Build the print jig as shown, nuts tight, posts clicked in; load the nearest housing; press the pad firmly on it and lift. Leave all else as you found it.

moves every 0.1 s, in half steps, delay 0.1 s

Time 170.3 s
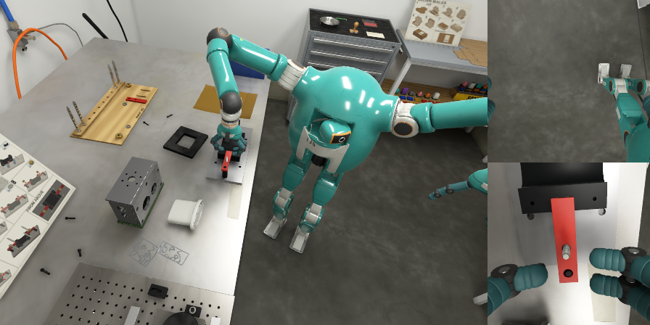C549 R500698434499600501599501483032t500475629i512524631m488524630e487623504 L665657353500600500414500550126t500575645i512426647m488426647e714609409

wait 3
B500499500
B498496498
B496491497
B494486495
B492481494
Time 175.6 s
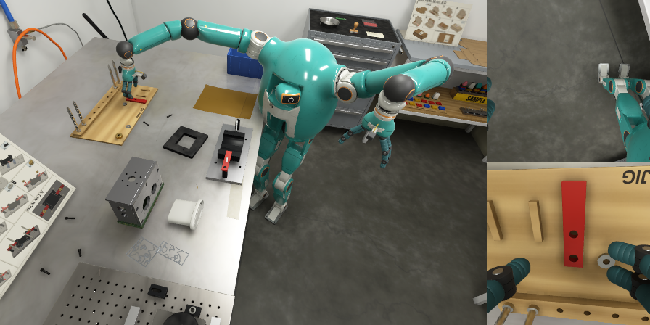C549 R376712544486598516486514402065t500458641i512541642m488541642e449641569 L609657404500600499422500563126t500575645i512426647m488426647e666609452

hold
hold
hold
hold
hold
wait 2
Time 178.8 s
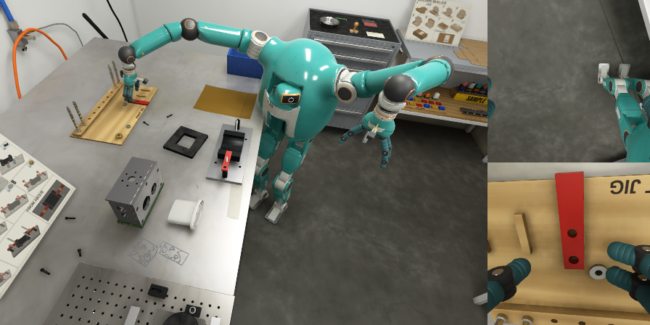C549 R378715541486598516484513402061t500460640i512538640m488538639e449641568 L609657404500600500422500563126t500575645i512426647m488426647e666609452

R513500501486500488500t500509491i500491493m500491494
R516502501484500485500t500505495i500498498m500498498
R514506499485500486500t500502498i500497499m500498499
R513512498486500488500t500501501i500499500
R507522500t500498505i500494499m500494499
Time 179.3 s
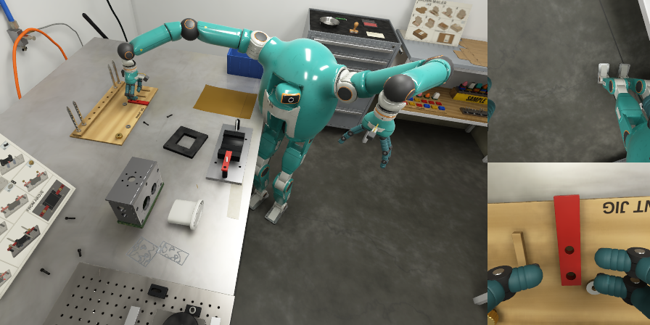C549 R382716540497600503485503401039t500471629i512527630m488527631e449643571 L609657404500600499422500563126t500575645i512426647m488426647e666609452

R503528500t500502500i500499500m500499500
R500520500
hold
hold
hold
R500516500499500498500
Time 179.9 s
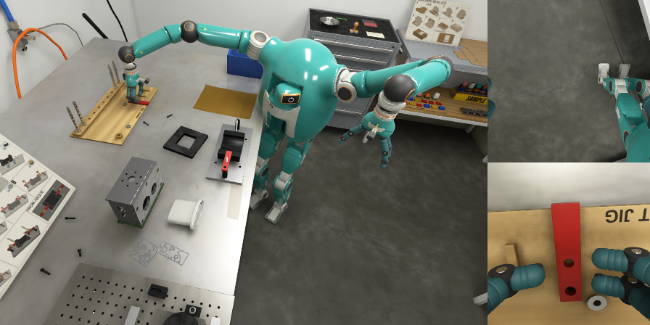C549 R383720541499600501485501401035t500473629i512525630m488525630e449645571 L609657404500600499422500563126t500575645i512426647m488426647e666609452

R500532500
R502536499
R499530498498500501500
R500518500
hold
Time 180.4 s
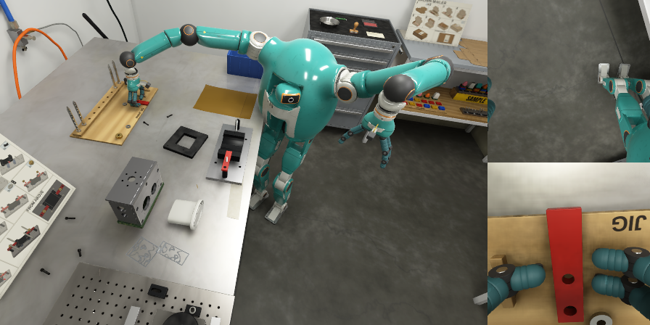C549 R383727540500600500485500401035t500473629i512526630m488526630e448649570 L609657404500600499422500563126t500575645i512426647m488426647e666609452

Rt500499501
hold
Rt500503501i500496500m500496500
R500504503t500505500i500495500m500495500
Rm500495500
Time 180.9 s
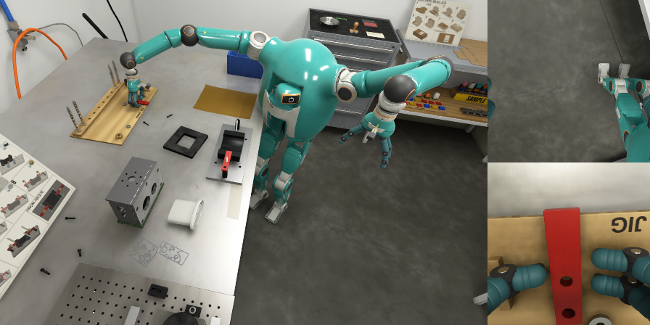C549 R383727540499600501485501401032t500475629i512524630m488524630e448649570 L609657404500600500422500563126t500575645i512426647m488426647e666608452

Rt500503500i500495500m500495500
Ri500496500m500495500
Rt500502500i500496500
Rt500503500i500496500m500495500
Rt500499500i500500501m500500501
Rt500501499i500499499m500499499
R500500500t500503498i500498498m500498498
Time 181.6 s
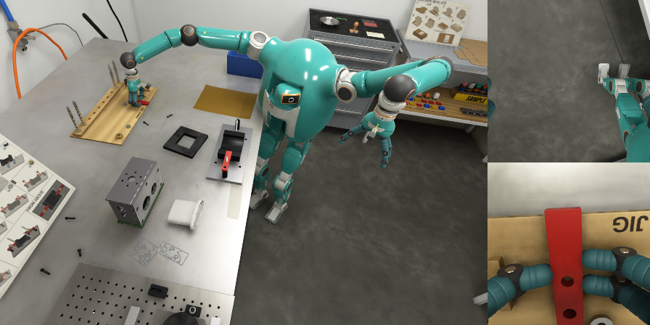C549 R383727540499600500485500401022t500479629i512518631m488517631e448649571 L609657404500600500422500563126t500575645i512426647m488426647e666609452

R501490502t500504498i500497498m500497498
R501478502t500505499i500496499m500496499
R500466500
R499460498m500496499
R500474500t500505498i500496499m500495499
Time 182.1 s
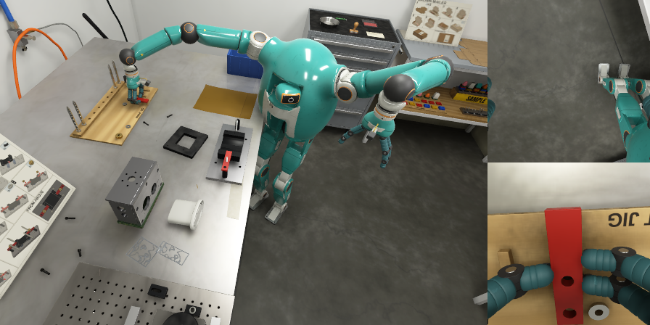C549 R383722540499600500485500401020t500480629i512517630m488517630e449647572 L609657404500600499422500563126t500575645i512426647m488426647e666609452

R500490500m500495498
hold
hold
R517496493500482500500
R535492487500462500500
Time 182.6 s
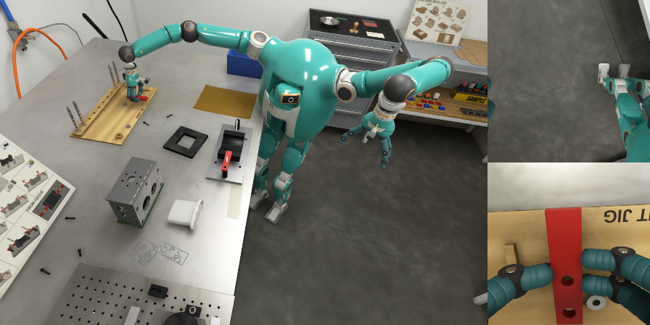C549 R383720540499600500487500401020t500480630i512517631m488516631e449645572 L609657404500600499422500563126t500575645i512426647m488426647e666609452

R549488482500448500500
R558488477500438500500
R561488475500434500500
R561490475500434500500
R561488475500434500500e508478521
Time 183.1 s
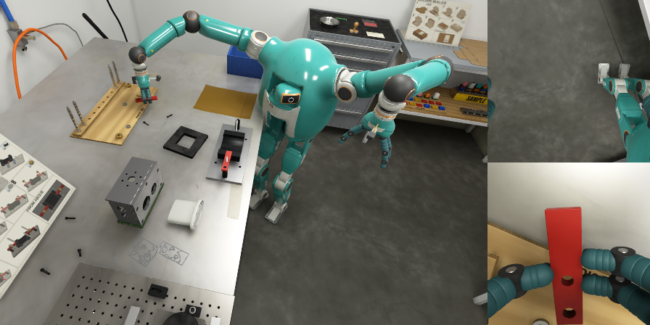C549 R397717534499600500540500409020t500480630i512517631m488516631e451638581 L609657404500600500422500563126t500575645i512426647m488426647e666609452

R561488475500436500500
R559488476500436500500
R561490478502436499500
R559488476502434499500
R561486475500434500500
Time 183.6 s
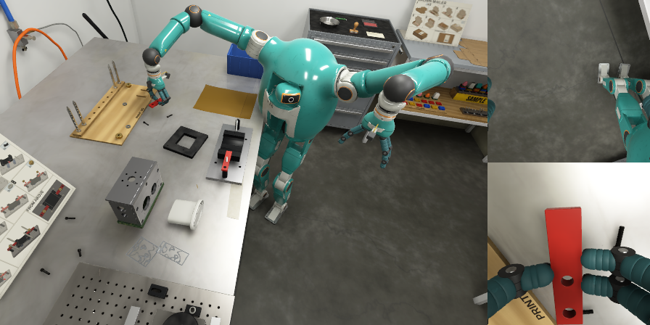C549 R414714527499600500586501449020t500480630i512517631m488516631e453634587 L609657404500600500422500563126t500575645i512426647m488426647e666608452

R561488475500436500500
R561488475500434500500
R562488477500434500500e503486498
R559488476499436498500
R561488475499434498500
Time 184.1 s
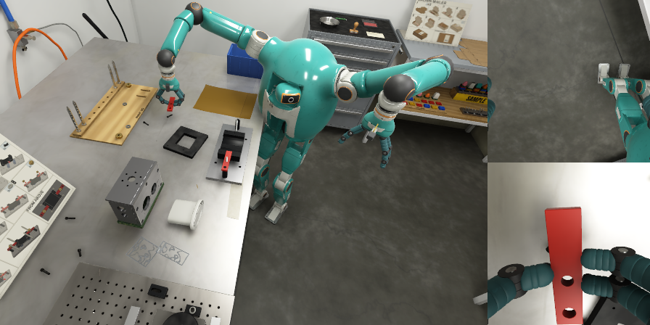C549 R431711520498600499600502510020t500480630i512517631m488516631e454632588 L609657404500600500422500563126t500575645i512426647m488426647e666608452

R561488475500434500500
R559488476500436500500
R561488475500436500500
R561488475500434500500
R561488475500434500500
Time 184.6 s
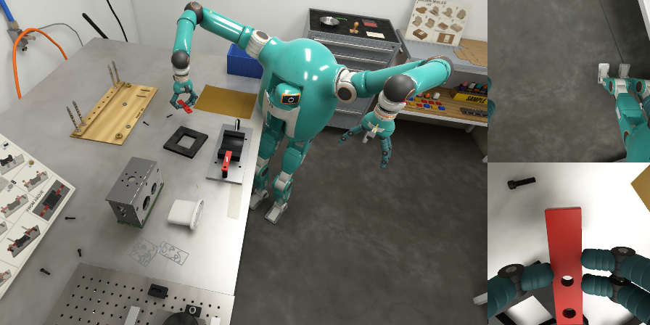C549 R447708513499600499575502566020t500480630i512517631m488516631e453630586 L609657404500600500422500563126t500575645i512426647m488426647e666609452

R561488478500434500500
R559486476500436500500e500490473
R561488475500434500500e501488467
R561488475499434498500e501490467
R559488476500436497500
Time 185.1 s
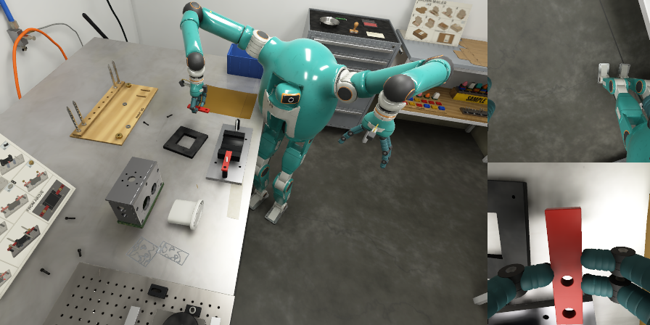C549 R464705506499600498521502598020t500480630i512517631m488516631e453628579 L609657404500600499422500563126t500575645i512426647m488426647e666608452

R559488476502436499500
R561486475500434500500
R562488477499434498500
R559488476499434498500e507490455
R559488476500434500500
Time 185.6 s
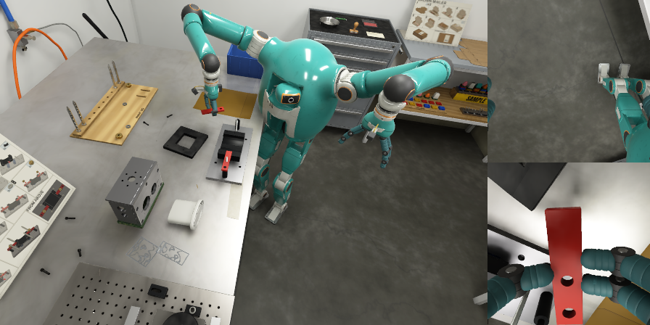C549 R481702499501600499460502592020t500480630i512517631m488516631e453627569 L609657404500600500422500563126t500575645i512426647m488426647e666609452

R561488475500436500500
R561488475499436498500
R559488476499434498500
R559488476500434500500
R559490476500436500500e519492444
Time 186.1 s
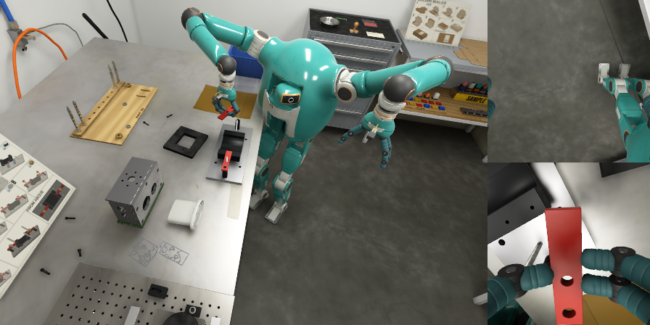C549 R497699492502600499414502551020t500480630i512517631m488516631e455626555 L609657404500600499422500563126t500575645i512426647m488426647e666609452

R555494477499440498500
R538512484499460498500
R518528494500482500500
R504522499500494500500
R502508499
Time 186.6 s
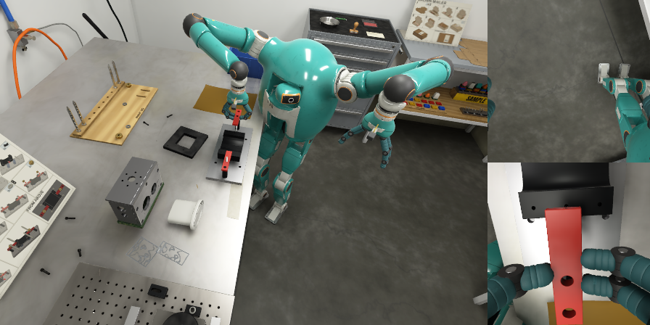C549 R507701488502600500401502515020t500480630i512517631m488516631e459627543 L609657404500600500422500563126t500575645i512426647m488426647e666609452

hold
hold
R498506501
R498512501
R498516501
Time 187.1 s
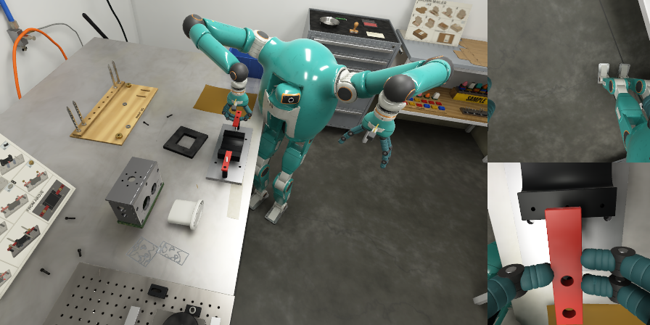C549 R507703488502600500401502515020t500480630i512517631m488516631e458628542 L609657404500600500422500563126t500575645i512426647m488426647e666609452

R501516502
R501516502
R500516500
R500516500
R500516500
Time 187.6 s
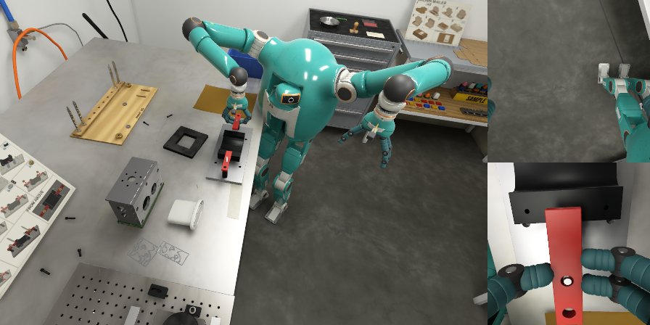C549 R507707488502600500401502515020t500480630i512517631m488516631e458630542 L609657404500600500422500563126t500575645i512426647m488426647e666609452

R500516500
R500516500
R500516500
R500514500
R500508500
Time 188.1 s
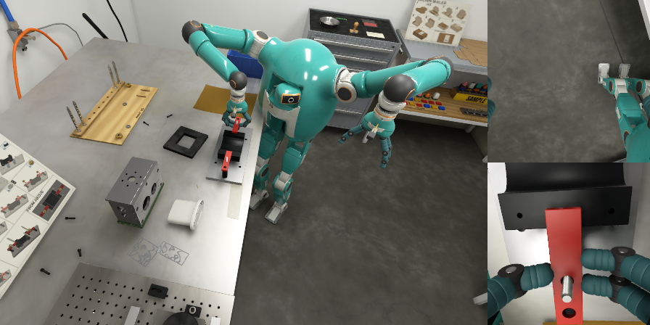C549 R507712488502600500401502515020t500480630i512517631m488516631e458633540 L609657404500600499422500563126t500575645i512426647m488426647e666609452

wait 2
Rt500503499i500498499m500498499
Rt500499500i500499500m500499500
Rt500498500i500502500m500501500
Rt500497500i500503500m500503500
Rt500496500i500504500m500504500
Rt500496500i500506500m500506500
Rt500498500
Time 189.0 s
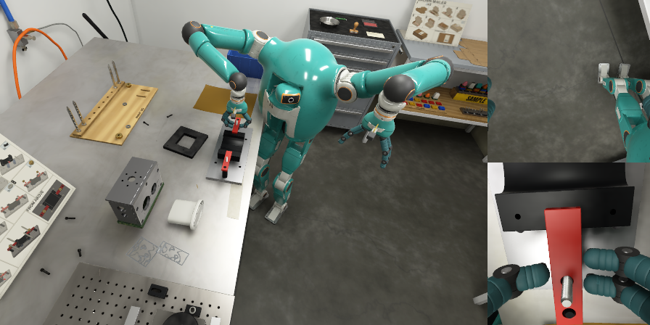C549 R507713488502600500401502515027t500476630i512520631m488520631e457633540 L609657404500600500422500563126t500575645i512426647m488426647e666609452

hold
hold
hold
R500490500
R500468500
R500452500e505468514
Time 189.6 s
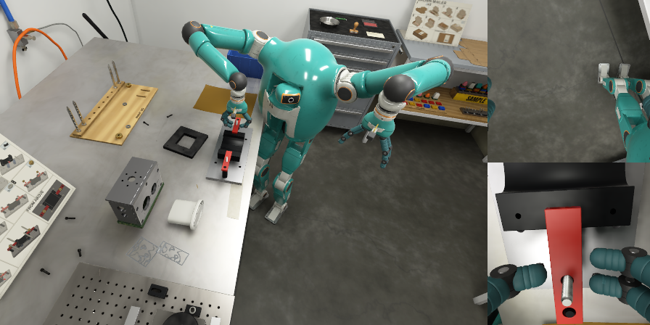C549 R507712488502600500401502515033t500474630i512524631m488524631e457633540 L609657404500600500422500563126t500575645i512426647m488426647e666609452

R500448500
R500460500
R500484500
hold
hold
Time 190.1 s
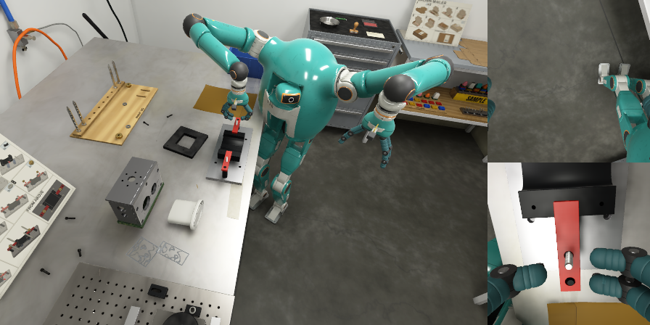C549 R508702488502600500401502515033t500474630i512524631m488524631e459627543 L609657404500600500422500563126t500575645i512426647m488426647e666608452

hold
B504502500
B514508500
B527516499
R499502488500500500500 B538523499
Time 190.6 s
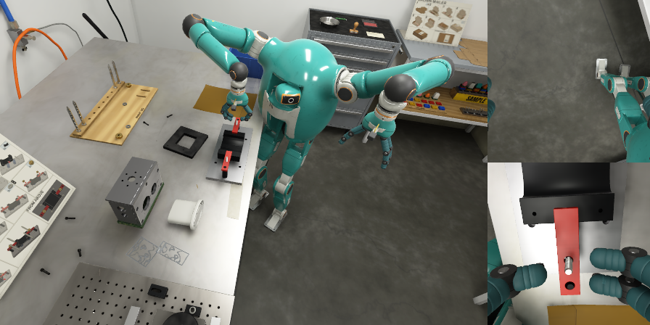C549 R507701485502600499401502515033t500474630i512524631m488524631e458627540 L609656401500600499422501563126t500575645i512426647m488426647e665608450

R499502488 B544527499
B543526500
B536521500
B524514499
B510506499
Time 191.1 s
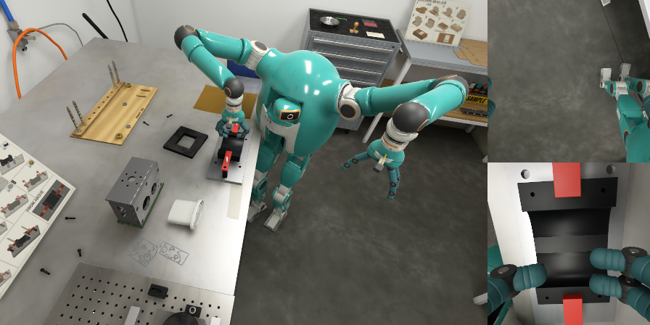C549 R503702458502600500401502515033t500474630i512524631m488524631e455627516 L605658373500600500422500563126t500575645i512426647m488426647e662608425

hold
hold
hold
hold
hold
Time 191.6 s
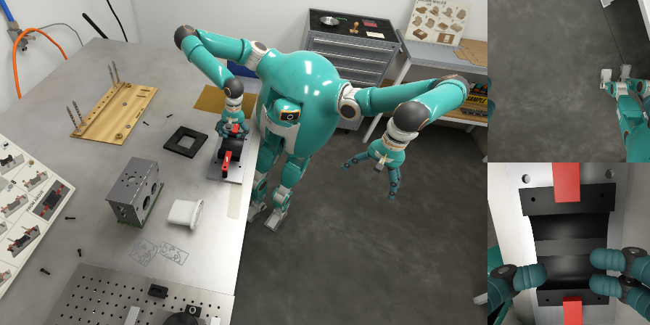C549 R503701458502600499401502515033t500474630i512524631m488524631e454627513 L604657374500600499422500563126t500575645i512426647m488426647e661608422

hold
hold
hold
hold
R475504506500508500500i500501500m500501500
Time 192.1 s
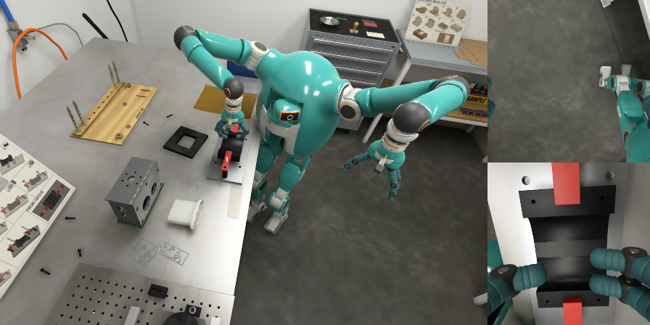C549 R503701458502600499401502515033t500474630i512524631m488524631e454627513 L604657373500600499422500563126t500575645i512426647m488426647e661608422

R445506516500516500500
R419508525500522500500
R404510528500528500500
R397512529501530502500
R399512527501528502500e488506568
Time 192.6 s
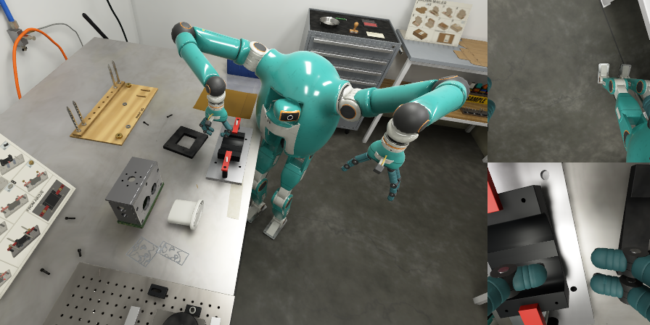C549 R484704464502600499406502534033t500474630i512525631m488525631e450629526 L604657373500600500422500563126t500575645i512426647m488426647e661608422

R399512527500530500500e493504565
R397512529500530500500
R398512530501528502500
R398512530501528502500
R399512527501530502500
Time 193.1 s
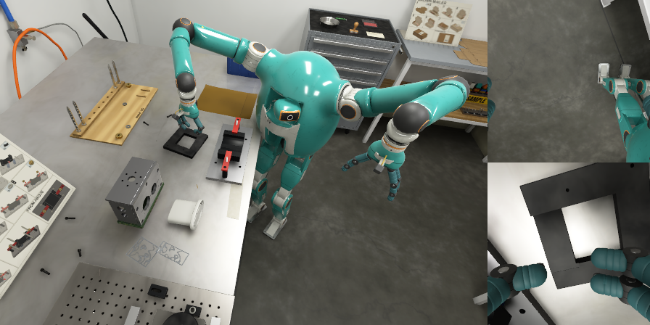C549 R456707472501600499419501558033t500474630i512525631m488525631e447632543 L604657373500600500422500563126t500575645i512426647m488426647e661608422

R397512529501530502500
R399512527501530502500e501504522
R399512527501530502500
R399510527500530503500
R398512530500528503500
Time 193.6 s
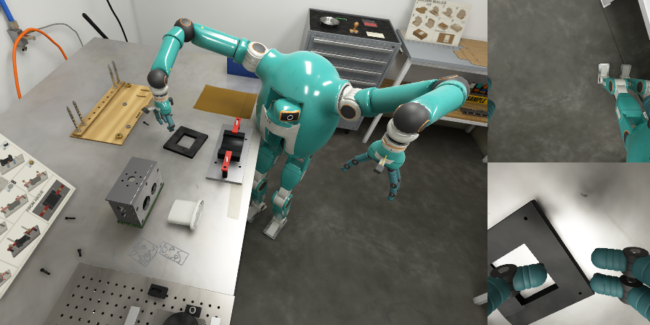C549 R428710480501600500439500579033t500474630i512525631m488525631e447635550 L604657373500600499422500563126t500575645i512426647m488426647e661608422

R397512529501528502500
R399512527500530500500
R399512527500530500500
R400510529500528503500
R403510527500528503500
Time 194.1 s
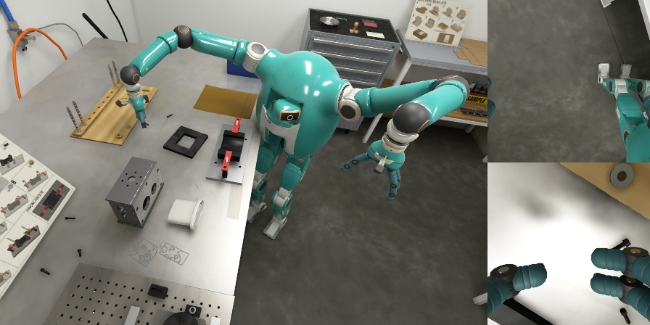C549 R400713489501600500463500593033t500474630i512525631m488525631e446640546 L604657373500600499422500563126t500575645i512426647m488426647e661608422

R409512525501526502500
R430524519501520502500
R457538512500512503500
R479530505500506503500
R494512502
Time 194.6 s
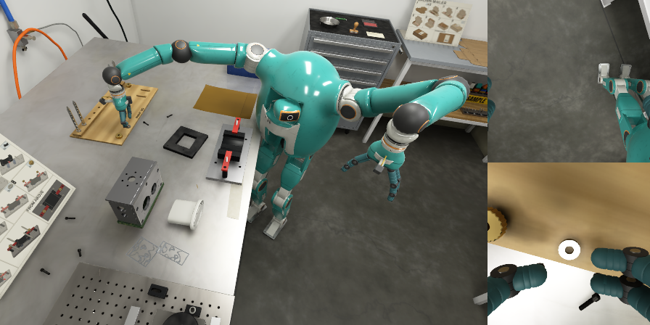C549 R382720494500600500480500598033t500474630i512525631m488525631e445650533 L604657373500600500422500563126t500575645i512426647m488426647e661608422

R499502498501500502500
hold
hold
R500514500
R500528500
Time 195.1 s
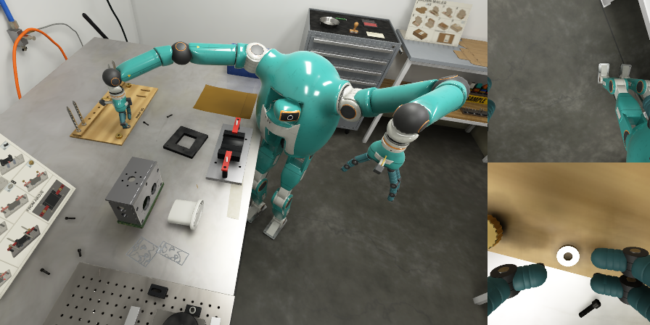C549 R381721494499600501481499598033t500474630i512525631m488525631e445652532 L604657373500600500422500563126t500575645i512426647m488426647e661608422

R502534499
R500530500
R500518500
hold
Rt500499500m500501500
